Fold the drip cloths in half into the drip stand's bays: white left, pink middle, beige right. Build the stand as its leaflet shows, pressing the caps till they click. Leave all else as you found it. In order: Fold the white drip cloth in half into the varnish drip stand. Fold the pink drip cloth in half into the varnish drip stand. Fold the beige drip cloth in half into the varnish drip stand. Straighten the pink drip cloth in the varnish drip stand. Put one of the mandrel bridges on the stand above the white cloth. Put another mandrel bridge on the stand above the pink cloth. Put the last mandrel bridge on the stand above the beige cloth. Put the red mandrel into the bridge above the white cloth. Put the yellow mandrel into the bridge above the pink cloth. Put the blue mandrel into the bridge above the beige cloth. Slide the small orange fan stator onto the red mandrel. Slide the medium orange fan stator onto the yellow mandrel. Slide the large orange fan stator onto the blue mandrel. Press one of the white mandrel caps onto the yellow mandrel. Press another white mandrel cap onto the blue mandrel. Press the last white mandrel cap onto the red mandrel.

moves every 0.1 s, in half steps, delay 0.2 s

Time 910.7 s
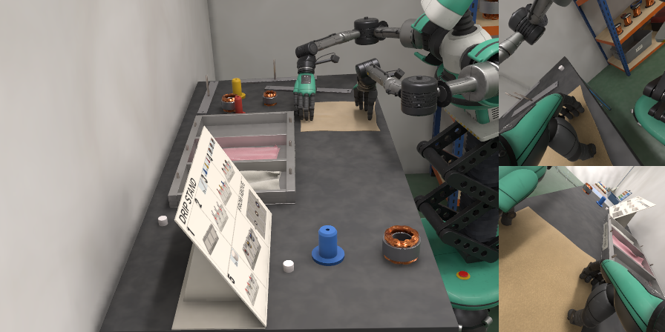C527 R537706743500600500487500401062t515508624i521585625m504585625r487586622l472588609e599658824 L588706737499600501486501401062t515492625i521415625m505415625r487413622l473412609e601651632

hold
L500508500500500498500
Li500502500
Rm499501501
hold
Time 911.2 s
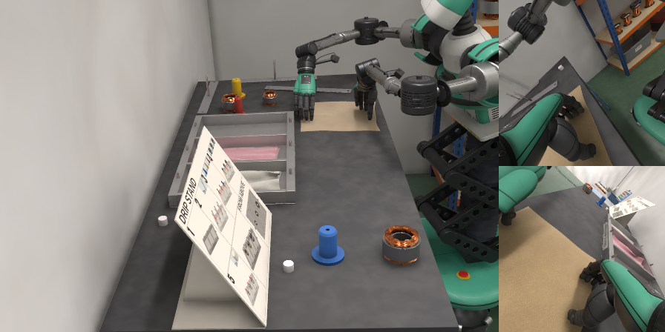C527 R537706743500600499488499401062t515508624i521585625m504585625r487586622l472588609e599658824 L588706737500600501486501401062t514492624i521415625m504415625r487413622l473412609e601651632

hold
Lt503497500
hold
Lm500500501
L500508498
Rt500501501
hold
Rm500502500 Lt503497500
Li500501500
Rt500499500i500499500m500501500r500498500l500498500 L500510498
Rt500504500i500497500m500498500r500493500l500494500
Rt500509499i500494500m500496499
Rt501513499i500493500m500495500 Lm499500500
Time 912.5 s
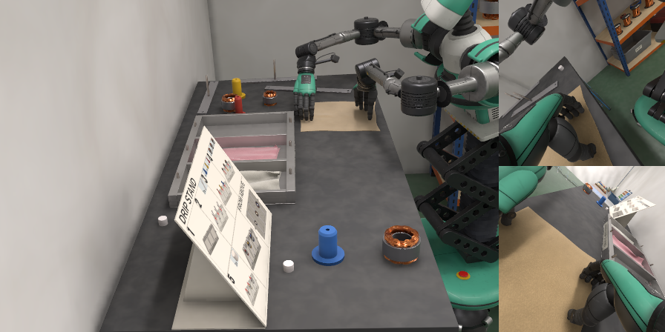C527 R537706743500600500487500401062t515508625i521585625m504585625r487585622l472586609e598658824 L588706737500600501486501401062t515492624i521415625m504415625r487413622l473412609e601651632

Rt500511499r500498500l500498500 L500508500
R500510498t500509499i500497500m500496500r500496500l500496500
Rt500507500m500496500r500495500l500495500 Li500500501
Rt500506500m500496500l500496500 Lt503496500i500500501
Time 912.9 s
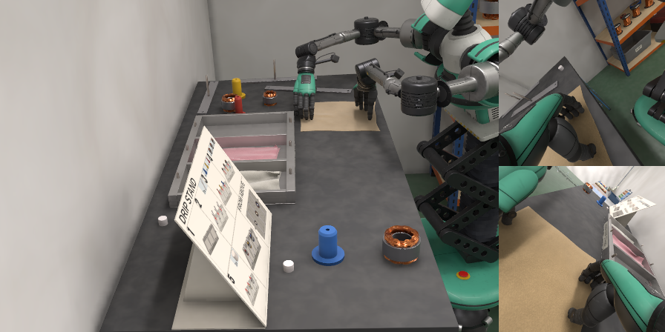C527 R537706743500600500487500401053t515511624i521577625m504582625r487579622l472581609e599658824 L588706737500600501486501401062t515492624i521415625m504415625r487413622l473412609e601651632

Rt500505500r500497500 Lm499499501
Rt500505500l500498500 Li500499500
Rt500504500i500501500 Li500499499
hold
Rt500504500 L500510498500500500500t501499500
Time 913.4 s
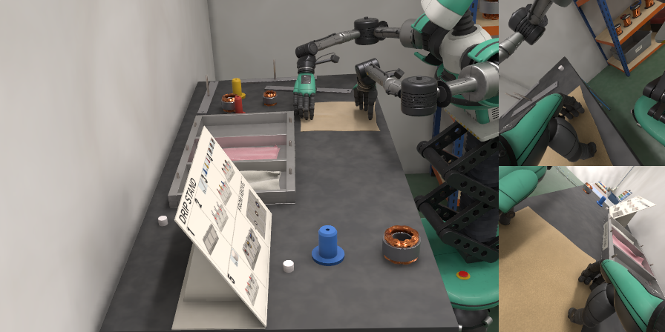C527 R537706743500600500487500401053t515510624i521577625m504580625r487573622l472575609e598658824 L588706737500600501486501401061t516491624i521415625m503415625r487413622l473412609e601651632

Lt501499501
Lm500499500
Rt500503500
L498508500t501500500m501500500
hold
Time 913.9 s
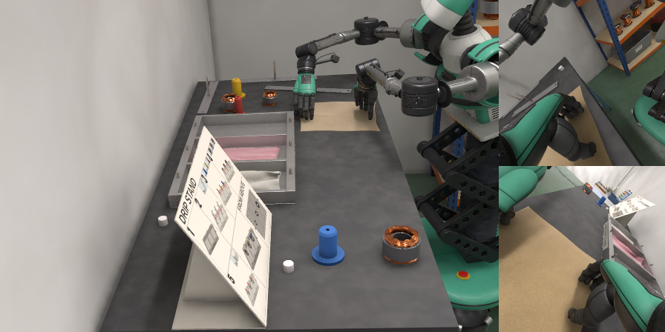C527 R537706743500600500487500401053t515510624i521577625m504580625r487573622l472575609e598658824 L588705737499600501486501401061t516490625i521415625m503414625r487413622l473412609e601651632

Rm500499500 Lt500501500
L500510498
hold
Lt499501500
hold
Lt498501500
R500510502500500500500
L500508498
R498512500 Lt498502500
